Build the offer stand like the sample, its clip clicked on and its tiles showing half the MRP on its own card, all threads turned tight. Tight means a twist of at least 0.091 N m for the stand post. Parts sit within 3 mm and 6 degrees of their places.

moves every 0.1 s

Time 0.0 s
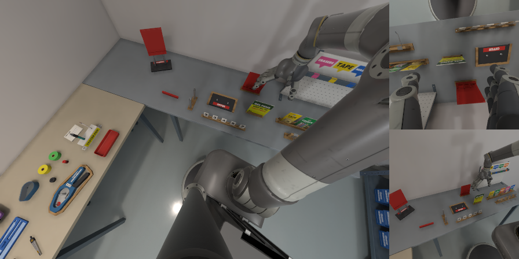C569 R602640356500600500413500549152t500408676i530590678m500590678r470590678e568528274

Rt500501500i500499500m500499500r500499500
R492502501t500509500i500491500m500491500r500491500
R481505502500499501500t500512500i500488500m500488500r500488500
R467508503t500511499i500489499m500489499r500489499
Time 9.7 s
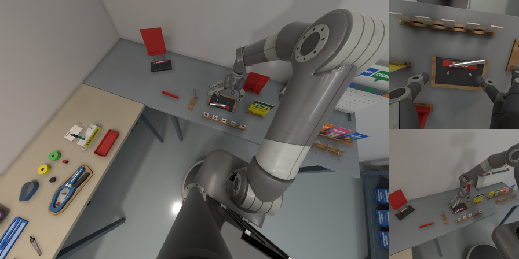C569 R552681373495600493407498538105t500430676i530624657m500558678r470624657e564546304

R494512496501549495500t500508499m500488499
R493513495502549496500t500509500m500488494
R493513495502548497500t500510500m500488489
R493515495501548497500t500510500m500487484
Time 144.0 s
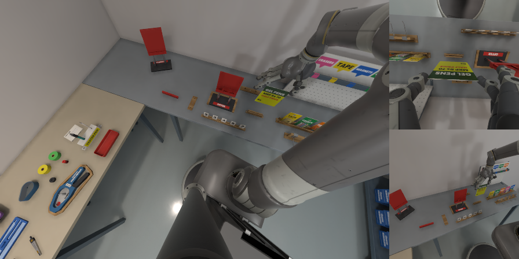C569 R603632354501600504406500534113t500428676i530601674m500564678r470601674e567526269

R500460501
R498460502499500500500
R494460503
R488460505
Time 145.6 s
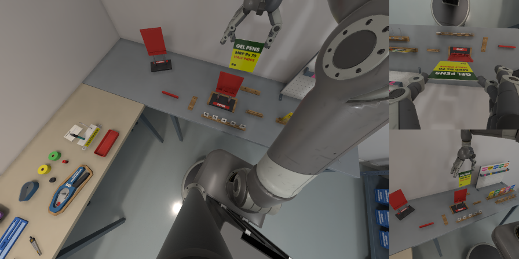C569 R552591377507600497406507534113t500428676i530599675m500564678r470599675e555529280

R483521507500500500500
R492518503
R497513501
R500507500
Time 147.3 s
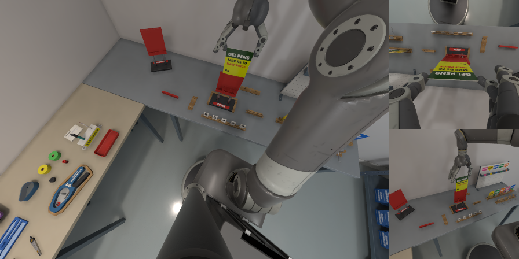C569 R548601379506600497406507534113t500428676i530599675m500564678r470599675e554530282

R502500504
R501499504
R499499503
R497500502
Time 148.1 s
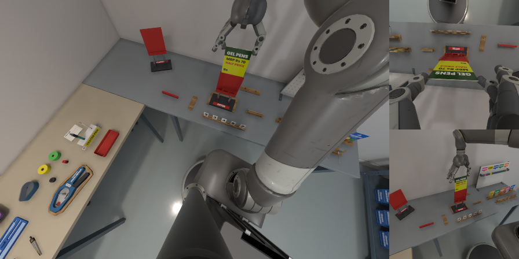C569 R547602381506600497406506534113t500428676i530599675m500564678r470599675e555531284

R504503498501500503500
R504503497501500503500
R503504498501500503500
R503503498501500503500
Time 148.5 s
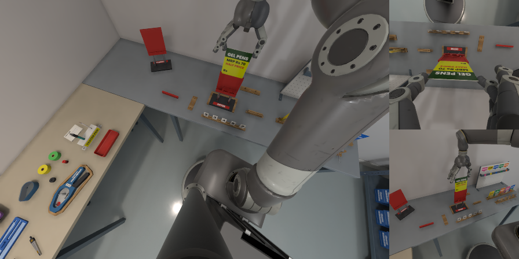C569 R548604380501600499406502534113t500428676i530599675m500564678r470599675e556530282

R502502498
hold
R500500500
hold
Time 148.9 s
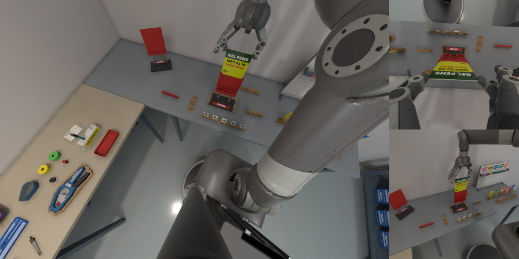C569 R548604380500600500406500534113t500428676i530599675m500564678r470599675e556530282

hold
hold
hold
R500510498501500500500
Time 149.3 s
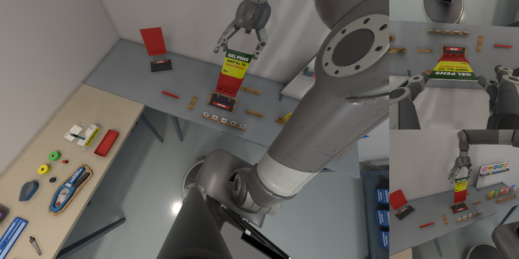C569 R549605380500600500406500534113t500428676i530599675m500564678r470599675e556530282

R500521497
R500527498501501500500
R500529500
R500531499500500500500
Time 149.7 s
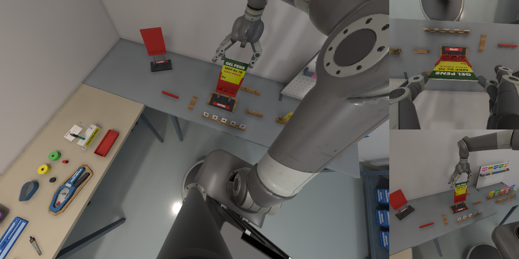C569 R548617379500600501406500535113t500428676i530599675m500564678r470599675e557530281

R501531499
R500530500
R500528500
R500523499
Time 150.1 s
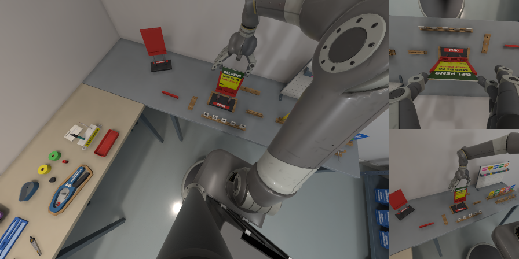C569 R548630379500600500406500535113t500428676i530599675m500564678r470599675e558531284

R500517499
R500508500
hold
hold
hold
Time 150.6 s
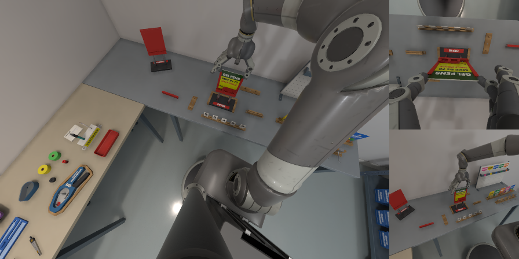C569 R548634379500600501406500535113t500428676i530599675m500564678r470599675e558532285

hold
Rt500505500m500493500
Rt500501500m500500501
Rt500498500m500501500
Rt500496500m500502500
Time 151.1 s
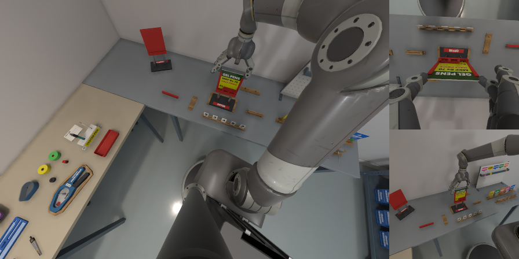C569 R548633379500600501406500535116t500428676i530599675m500567678r470599675e558532285

Rt500495500m500502500
Rt500493500i500507496m500509500r500507496
Rt500487500i500514491m500516500r500514491
Rt500488500i500515491m500516500r500514491
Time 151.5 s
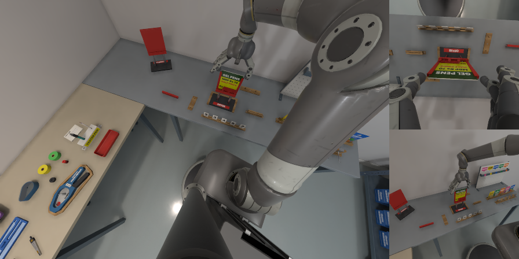C569 R548633379500600501406500535128t500421676i530603673m500573678r470603673e558532285

Ri500514490r500513490
Ri500512490m500504500r500513490
Ri500509492r500510492
Ri500506495r500506495
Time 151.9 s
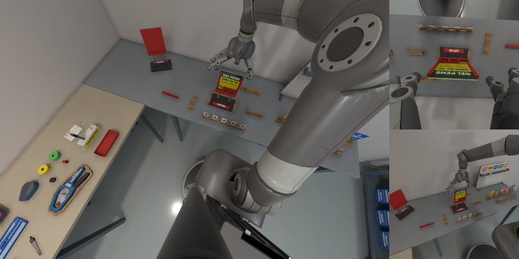C569 R548633379500600501406500535152t500411676i530620661m500586678r470621660e558532285

R500495500
R500487500i500502499
R500479499r500501499
R500475499
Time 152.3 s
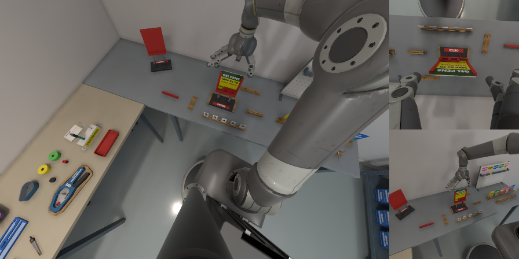C569 R548628379500600501406500535152t500411676i530625657m500587678r470624658e558531284

R498471501
R493466502i500501499
R482469503
R469480505
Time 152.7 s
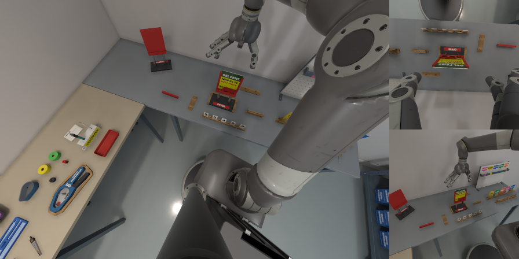C569 R544614380500600501406499535152t500411676i530623658m500586678r470624657e556530282

R459496507
R455513508
R455523507500501500500
R456527507500501500500
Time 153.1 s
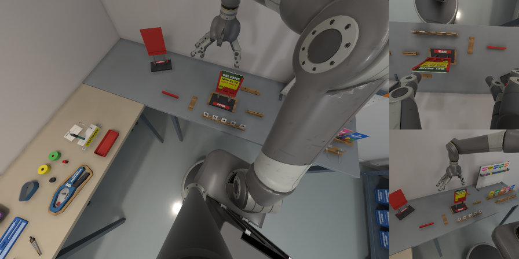C569 R525618382500600500407500536152t500411676i530623658m500586678r470624657e551533288

R456528507
R456528507
R456527507
R456527507
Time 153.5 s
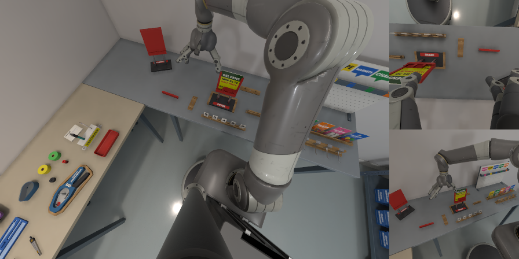C569 R506630385501600500407501536152t500411676i530623658m500586678r470624657e544539297

R456527507501501501500
R456527507
R456527507
R456528507500500500500
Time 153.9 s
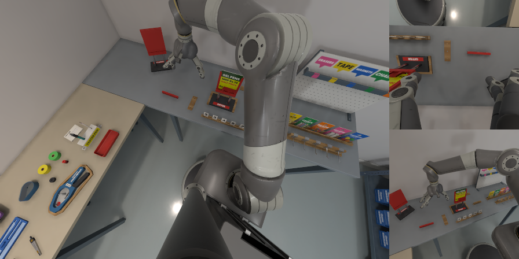C569 R486643388500600500407500537152t500411676i530623658m500586678r470624657e534548306

R457528507
R457528507
R459529507501500501500
R464532506
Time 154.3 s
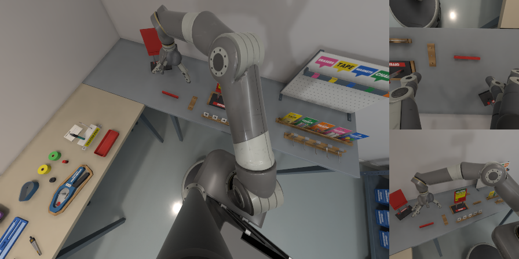C569 R469654391501600499407501537152t500411676i530623658m500586678r470624657e522561314

R470535505
R476537505501500501500
R482539504
R487540502
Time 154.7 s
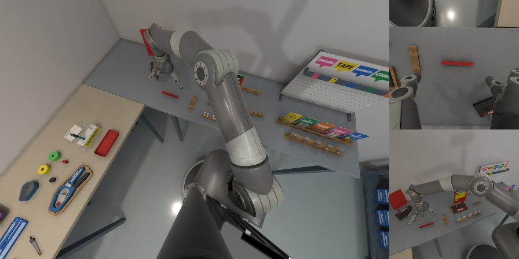C569 R456670393501600499407501538152t500411676i530623658m500587678r470624657e513575319

R493540501
R497539501
R500534501
R501527501
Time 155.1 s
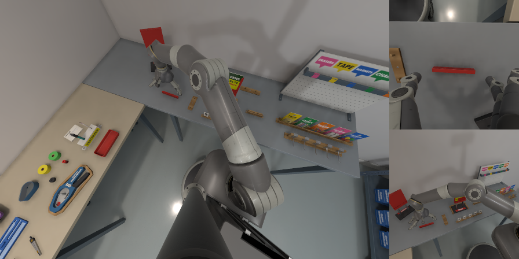C569 R453689393500600500407500538152t500411676i530623658m500586678r470624657e510584322

R501517500
R500507500
hold
hold
hold
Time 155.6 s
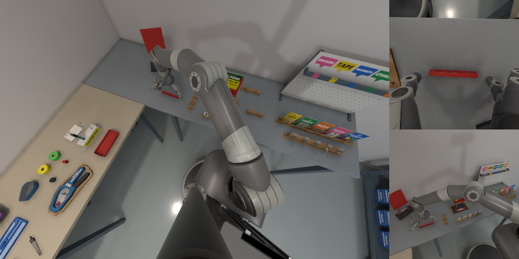C569 R453694393500600500407500538152t500411676i530623658m500586678r470624657e510586322

hold
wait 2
R501507500t500502501m500499501
R501514500500501500500t500511503i500499500m500484504r500497503
R501515500t500504500i500501498m500497500r500501500
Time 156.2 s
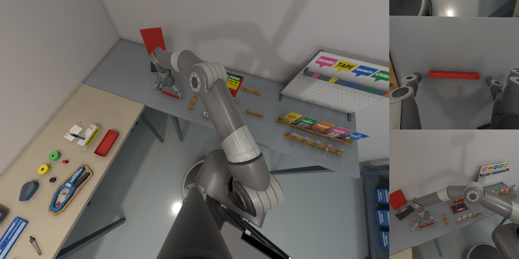C569 R453696393500600500407500538151t500412676i530623659m500586679r470624657e510588323

R500512499t500502500m500500499
R500507499t500513503i500503498m500482503r500498501
Rt500499499i500505495m500501499r500500499
Rt500509502i500503497m500485502r500499500
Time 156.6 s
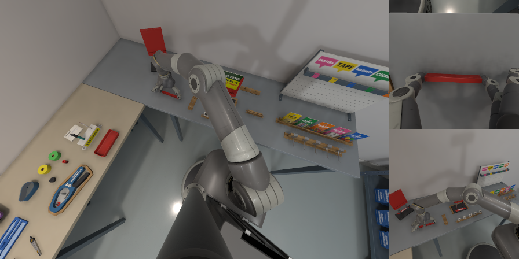C569 R453701393500600500408500538129t500421678i530621660m500574681r470620661e510590323

Rt500494497i500503497m500510496r500505496
Rm500509497r500505496
Rt500494498m500511497
Rt500498499i500501499m500504499r500504497
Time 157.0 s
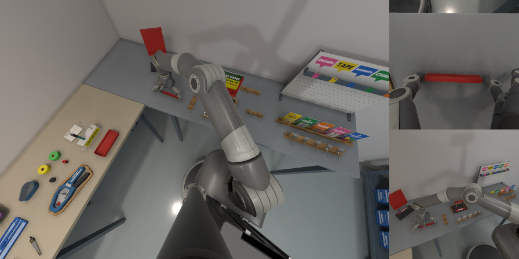C569 R453701393500600500408500538143t500416676i530624657m500582678r470623659e510590323

hold
Rm500499500
hold
Rt500506500m500495500
R500501500t500506500m500494500
R500502500500499500500m500495500
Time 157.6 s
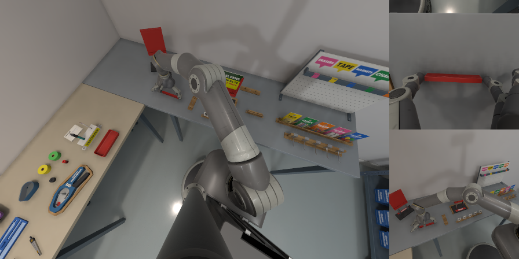C569 R453701393500600500408500538135t500420676i530624657m500578678r470624658e510590323

R500501499t500502500m500495500
R500499499t500502500m500495500
Rt500502500m500495500
R501499500t500501501i500499501m500496501
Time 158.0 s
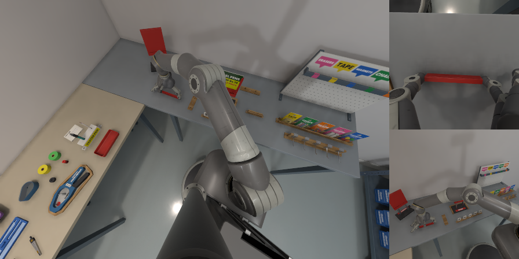C569 R453701393500600500407500538129t500422676i530624657m500574678r470624658e509590323

Rt500505502i500495504m500490502r500498502
R500498500t500510503i500493506m500484503r500493505
R500490500i500492506m500485502r500490508
R500481500t500512501i500492506m500484501
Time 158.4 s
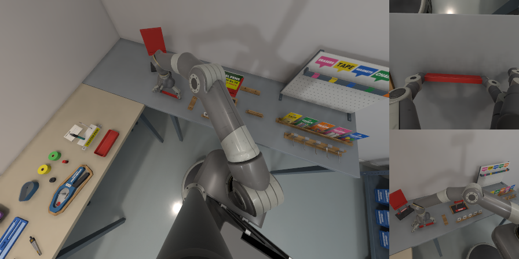C569 R453699393500600500407500538127t500422676i530618662m500572679r470617663e510589323

R500472500t500512501i500492506r500492506
R501466500i500492505r500492505
R503462500i500492505m500483502r500492505
R505461499i500492505r500492505
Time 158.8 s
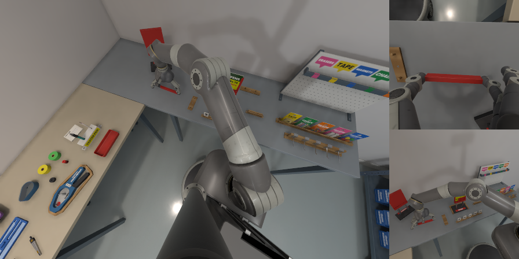C569 R453685393500600500407500538126t500423676i530608669m500573678r470607670e512581321

R509460498t500510502i500492505r500492504
R514459497i500492504r500494503
R520460496i500491504r500496502
R526462496r500495502
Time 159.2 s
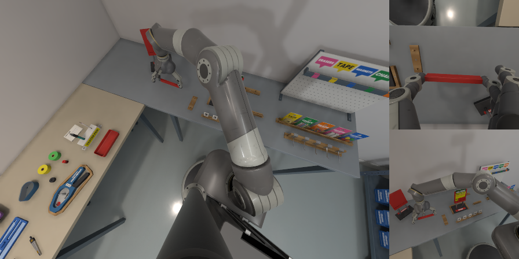C569 R458669392500600501407499537126t500423676i530600674m500572678r470600674e517568317

R532465495
R537468494
R540470494
R542471493499499499500
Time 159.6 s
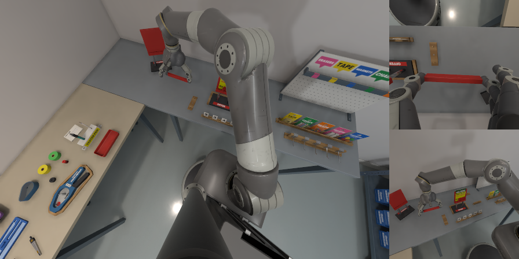C569 R475652390500600501407499538126t500423676i530595676m500572678r470595676e528555310

R543471493
R543471493
R543472493
R543472493
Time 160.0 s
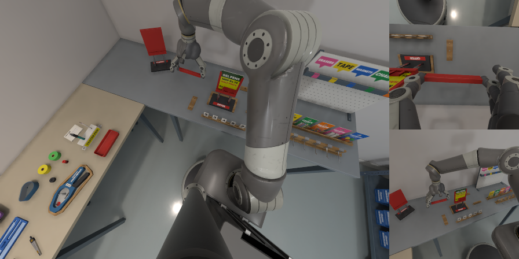C569 R492641387500600500407500537126t500423676i530595676m500572678r470595676e538544302

R543472494499499500500
R543472494
R543472493
R543471493
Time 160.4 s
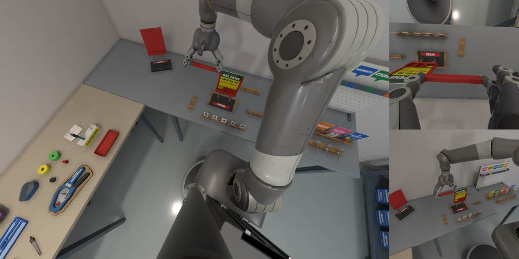C569 R513627384499600500407499536126t500423676i530595676m500572678r470595676e547537293

R543471493
R543472493
R543475494499499499500
R542480494
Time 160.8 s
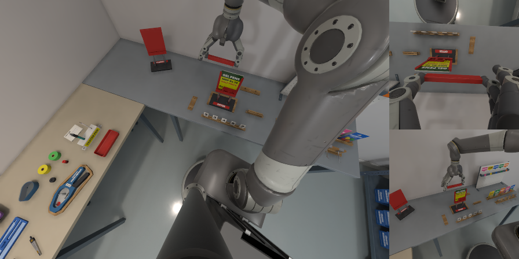C569 R533615381500600500406500535126t500423676i530595676m500572678r470595676e552532286

R540495494
R536512494
R525527496500500500500
R512534498
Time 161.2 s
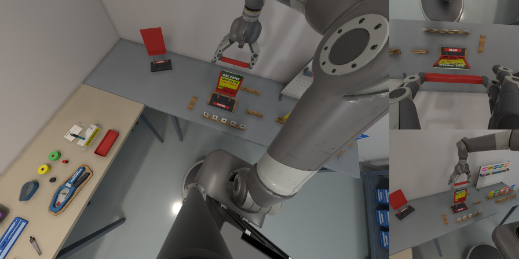C569 R548619379500600500406500535126t500423676i530595676m500572678r470595676e557531283

R503529499
R501519500
R501510500
hold
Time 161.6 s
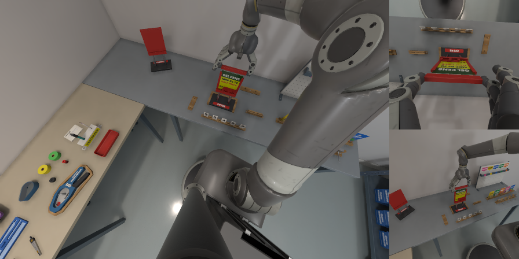C569 R549628379500600499406500534126t500423676i530595676m500572678r470595676e558532285

hold
hold
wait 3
R499502499
R499504498499500500500
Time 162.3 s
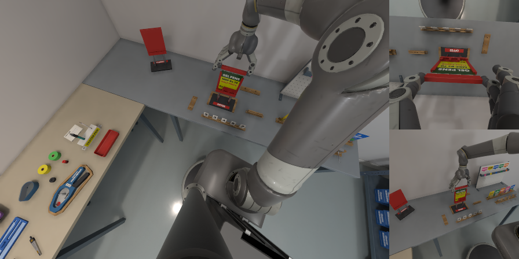C569 R549628379500600500406500535126t500423676i530595676m500572678r470595676e558532285

R499505499
R500506500
R500507499
R500507499
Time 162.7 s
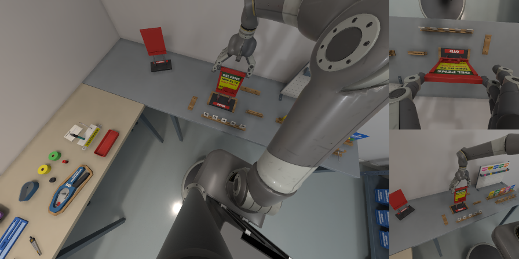C569 R548631379500600499406500535126t500423676i530595676m500572678r470595676e558532286

R500505500
R500503501
R500501500
hold
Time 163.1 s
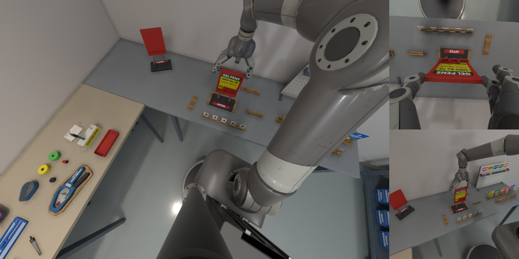C569 R548633379500600499406500534126t500423676i530595676m500572678r470595676e558533286

hold
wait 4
Rt500506501m500492501
Rt500501500m500500501
Rt500498500m500501500
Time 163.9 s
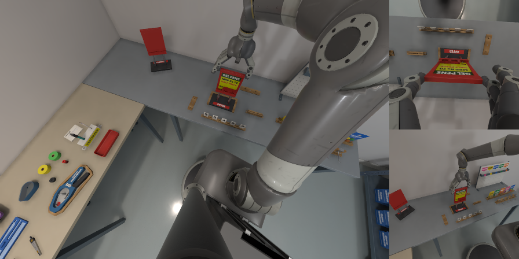C569 R548633379500600499406500535128t500422676i530595676m500573678r470595676e558532286

Rt500497500m500502500
Rt500497501m500502500
Ri500502499m500503500r500502499
Rt500499500i500510495m500505500r500510495
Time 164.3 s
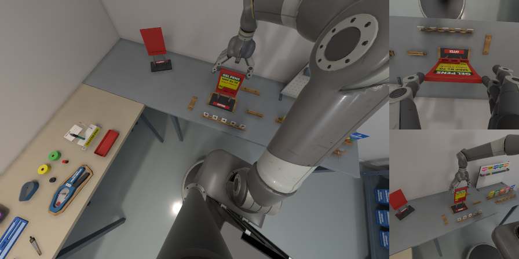C569 R548633379500600499406500534133t500419676i530595676m500576678r470595676e558532286

Ri500519489r500519489
R500497500i500518490r500520488
R500492500t500499500i500514491m500501500r500517488
R500488500501500500500i500510492r500511492
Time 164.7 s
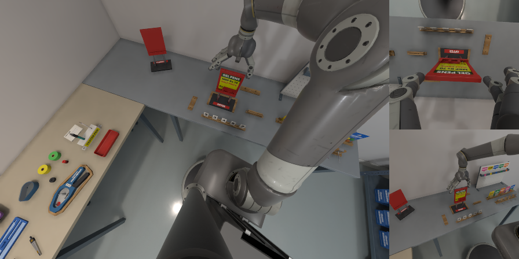C569 R548632379500600499406500535138t500419676i530614666m500580678r470615665e558532286

R501487500i500509493r500507494
R501489500
Ri500504497r500501499
Rr500505496
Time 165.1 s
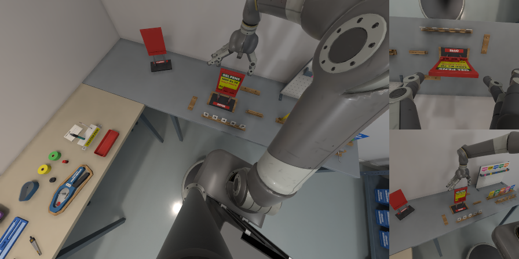C569 R549627379500600500406500535139t500418676i530624657m500580678r470621661e557531284

Rr500505496
Rr500502498
Rt500508500m500492500
R500499500t500511500m500489500
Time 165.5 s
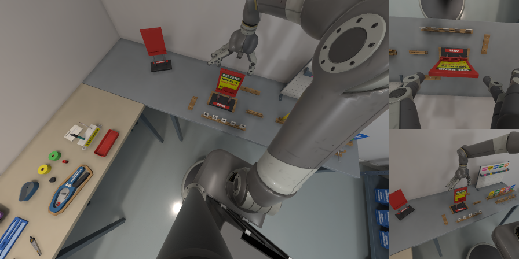C569 R549627379500600500406500535136t500420676i530624657m500578678r470623659e557531284

Rt500510500m500489500
Rt500507499m500489499
Rm500489500
Rt500505499m500488500
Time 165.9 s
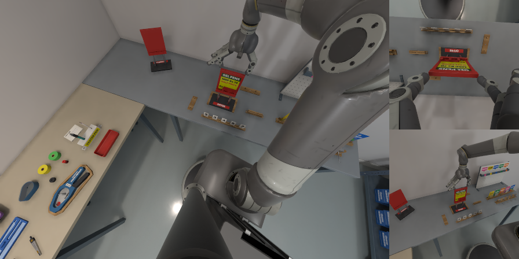C569 R549627379500600500406500535110t500430676i530624657m500564678r470622660e557531284

Rt500507500m500494500
Rt500508500m500495500
Rt500509500m500497500
R500501500t500501500m500494500
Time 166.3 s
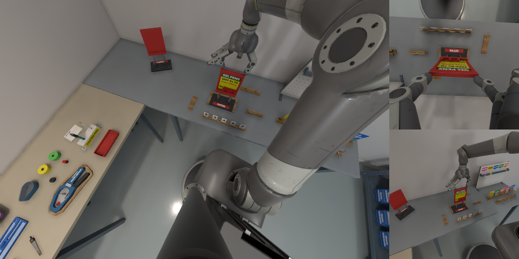C569 R549627379500600500406500535095t500438676i530624657m500556678r470622660e557531284

R500503500t500512501i500497503m500476498r500500499
R500503499t500503500i500500499m500500501r500503497
R500503499t500503499i500501499m500506500
R500504500t500500499i500502498r500503497
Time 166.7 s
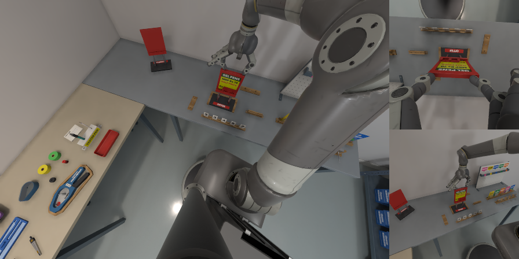C569 R549628379500600500406500535083t500443676i530623658m500550679r470620661e557531284

R500505500r500503497
R500506500m500504500
R499508500m500505500r500503497
R499510500m500506501
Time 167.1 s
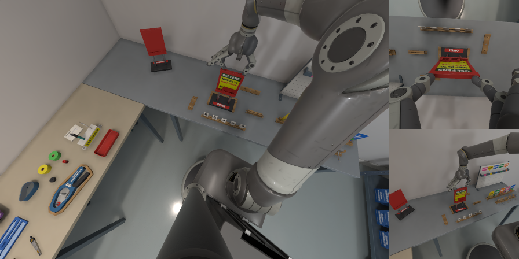C569 R549629379500600500406500535085t500443675i530625657m500551677r470618662e558532285

R499512500r500506494
R499514500t500501501m500507502
R499515500m500508502
Rm500509502
Rm500510502
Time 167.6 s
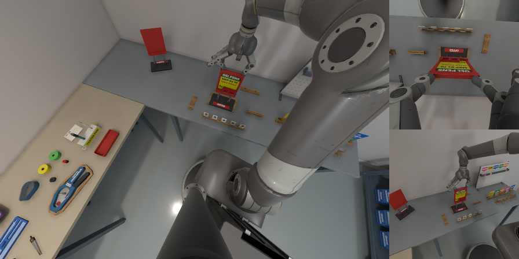C569 R549629379500600501406500535085t500443676i530625657m500551677r470619662e557532285

Rt500502501
Rm500511503
Rm500512503
hold
Rm500513502
